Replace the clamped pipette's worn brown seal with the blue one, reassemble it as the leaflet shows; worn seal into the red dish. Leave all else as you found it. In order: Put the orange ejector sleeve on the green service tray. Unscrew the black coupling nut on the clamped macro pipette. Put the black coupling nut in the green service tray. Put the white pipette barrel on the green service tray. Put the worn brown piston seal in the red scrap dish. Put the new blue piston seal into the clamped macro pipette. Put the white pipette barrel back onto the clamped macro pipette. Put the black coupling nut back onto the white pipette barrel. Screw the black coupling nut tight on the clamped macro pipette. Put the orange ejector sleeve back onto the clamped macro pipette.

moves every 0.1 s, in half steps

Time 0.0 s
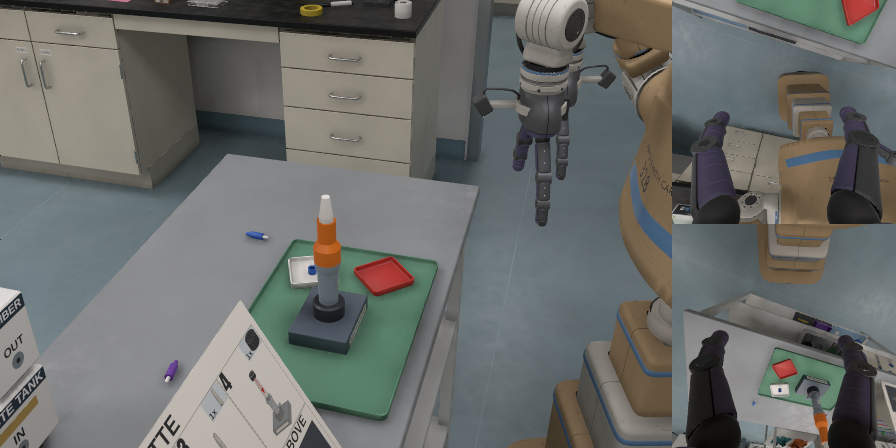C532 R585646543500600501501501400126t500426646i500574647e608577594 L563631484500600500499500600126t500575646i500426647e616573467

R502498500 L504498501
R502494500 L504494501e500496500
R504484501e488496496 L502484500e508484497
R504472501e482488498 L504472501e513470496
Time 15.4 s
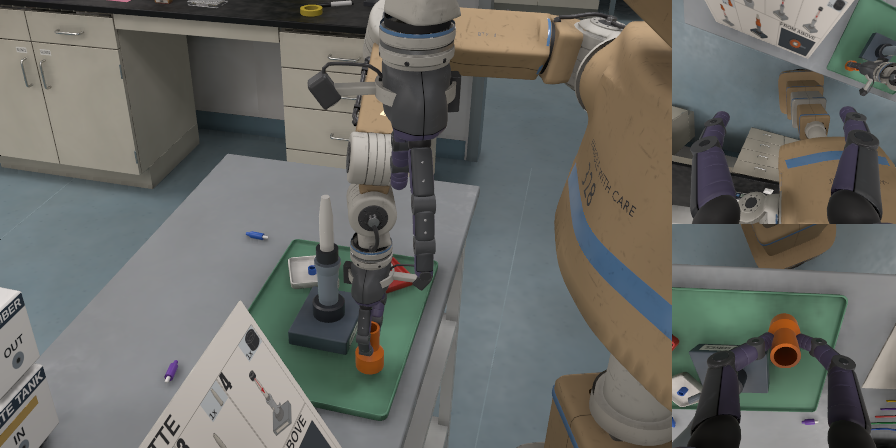C532 R508693477501600500471500404021t500482645i500520646e519588519 L514590400500600500492500600126t500575646i500426647e574530385

R501526502
R503510501t500531484i500454471
R503502501t500525488i500461478
Rt500519492i500468485
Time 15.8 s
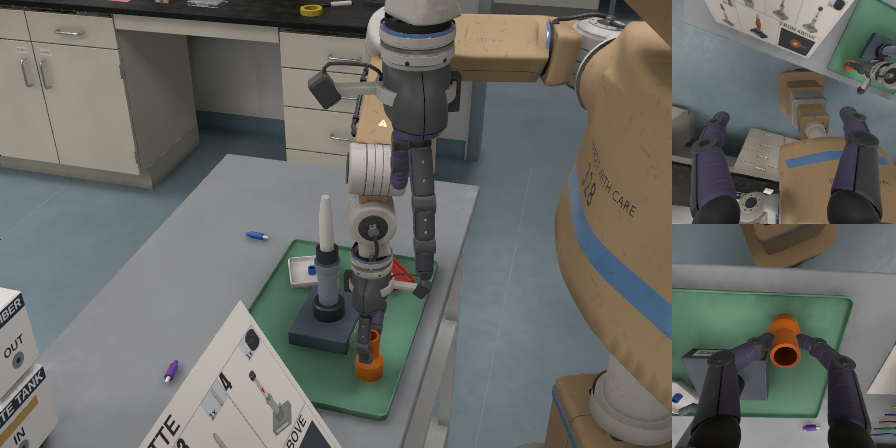C532 R508696477500600500471500404022t500481645i500520646e519591518 L514590400500600500492500600126t500575646i500426647e574530385

Rt500515495i500475490
R502496499
Rt500516494
Rt500509497i500487496
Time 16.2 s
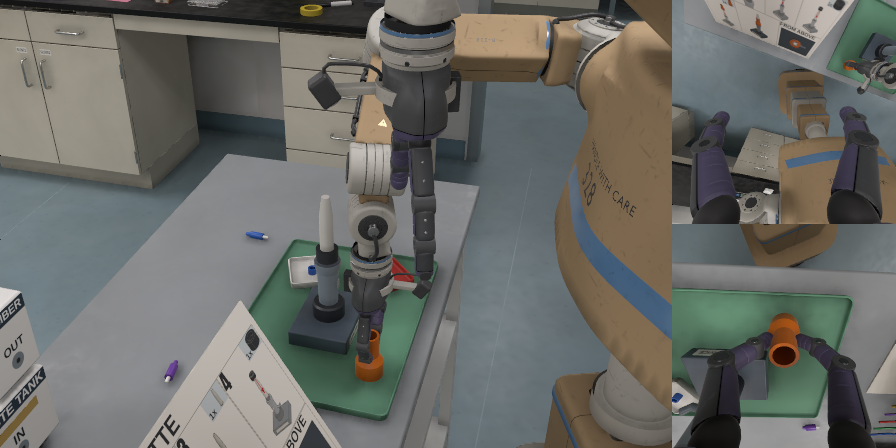C532 R508696477500600500471500404023t500480646i500520646e519591518 L514590400500600500492500600126t500575646i500426647e574530385

Rt500501500i500500501
Rt500498500i500502500
Rt500496500i500504500
Rt500490499i500510499
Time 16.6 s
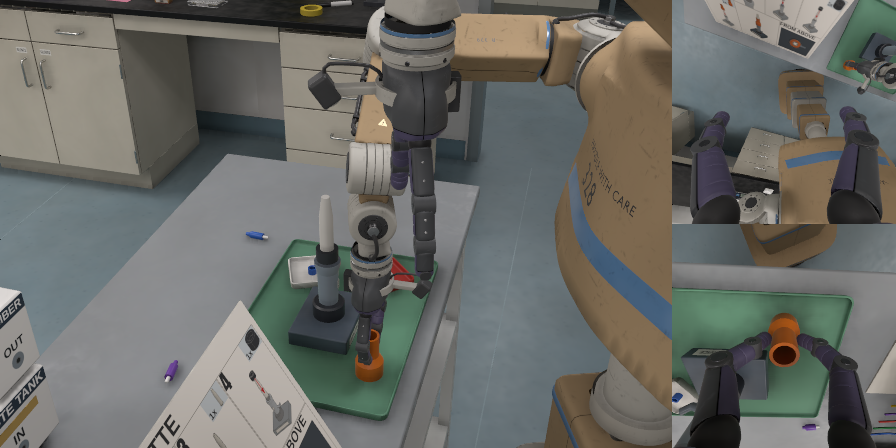C532 R508696477500600500471500404030t500477646i500523647e519591518 L514590400500600500492500600126t500575646i500426647e574530385

Rt500487500i500513500
Rt500490500i500510500
Rt500496500i500505500
Rt500499500
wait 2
R502496499
hold
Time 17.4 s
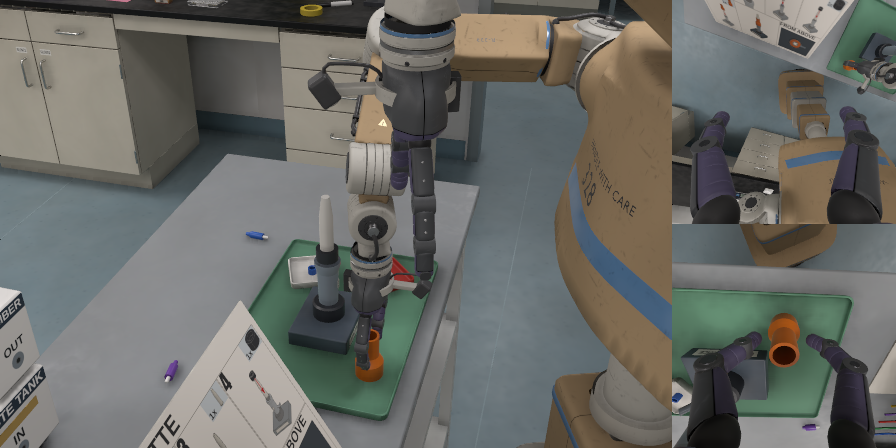C532 R508696477500600500471500404052t500466646i500534647e519591518 L514590400500600500492500600126t500575646i500426647e574530385

R503496501
R503484501501500504500
R504466500504500509500
R504448500504502516500
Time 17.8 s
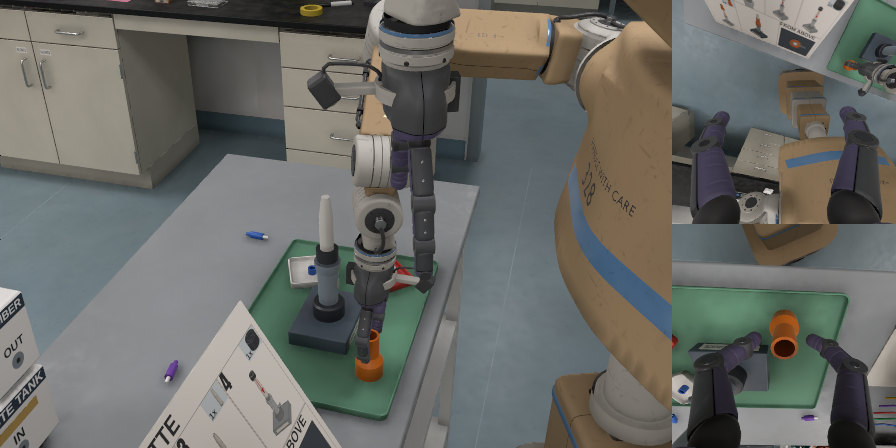C532 R508691477496600501471500404052t500466646i500534647e519589518 L514590400500600500492500600126t500575646i500426647e574530385

R505434502506502521500
R502430510509510522500e512444487
R499438524509520522500e513448490
R495446541511532522500
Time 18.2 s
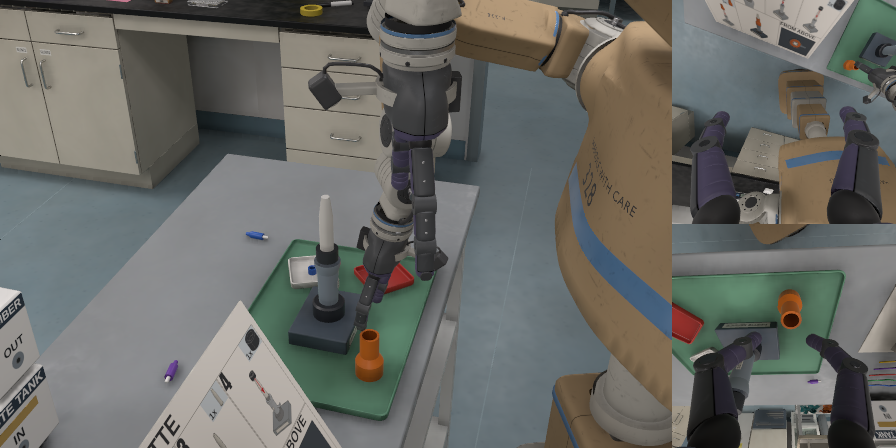C532 R507678481480598508461500408052t500466646i500534647e522578517 L514590400500600500492500600126t500575646i500426647e574530385

R490446556513544523500
R484450562513546523500
R476460564514540518500
R467476563511530511500
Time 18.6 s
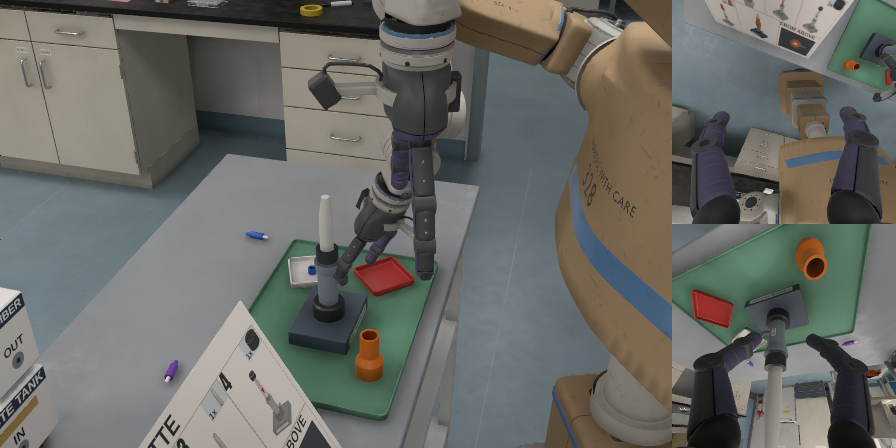C532 R502668494471592524435500424052t500466646i500534647e524571518 L514590400500600500492500600126t500575646i500426647e574530385

R455494559507516506500
R452504552503506503500
R460506544e498506527
R474504527
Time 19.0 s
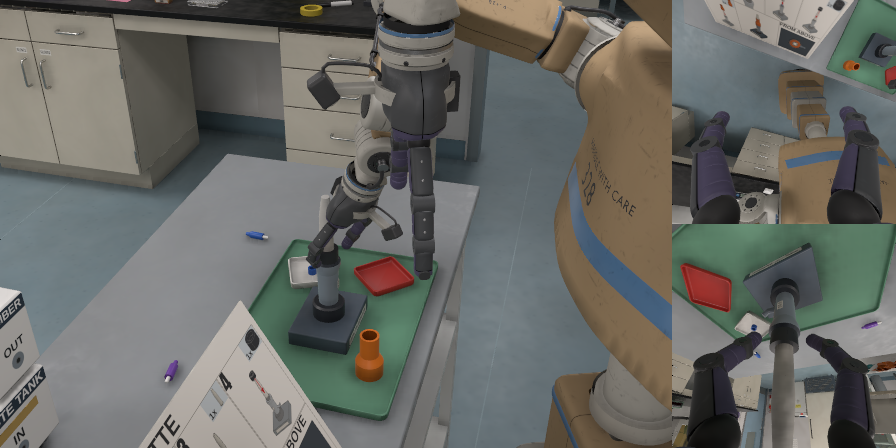C532 R494669504471592528432500427052t500466646i500534647e524572525 L513590400500600500492500600126t500575646i500426647e574530385

hold
R501498502
hold
hold
Rt500505500i500495500
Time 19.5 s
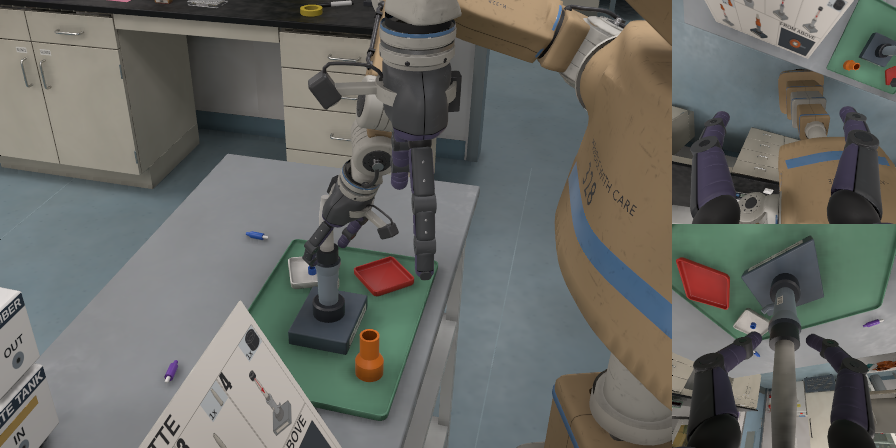C532 R492670506470591528432500427052t500466646i500534647e524572526 L514590400500600500492500600126t500575646i500426647e574530385

hold
Rt500505500i500495500
Rt500505500i500495500
Rt500505500i500495500
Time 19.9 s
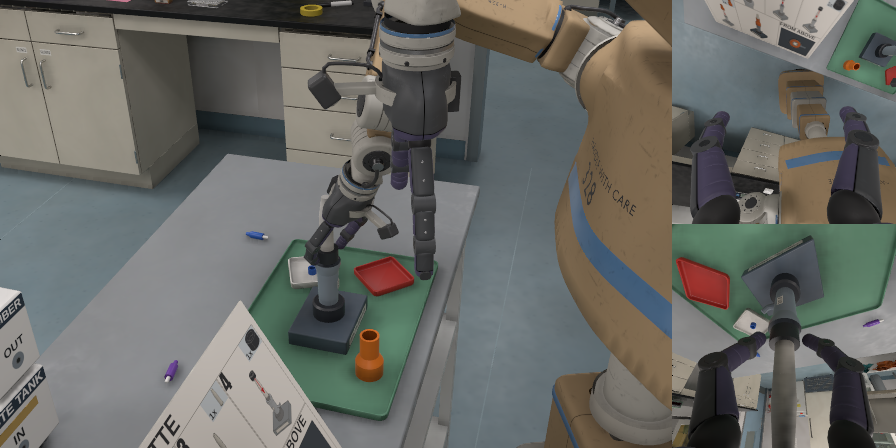C532 R492670506470591528432500427041t500471646i500529647e524572526 L514590400500600500492500600126t500575646i500426647e574530385

Rt500505500i500495500
Rt500505500i500495500
Rt500505500i500495500
Rt500505499i500492498
Rt500514495i500478492
Rt500523490i500466484
Rt500525488i500463482
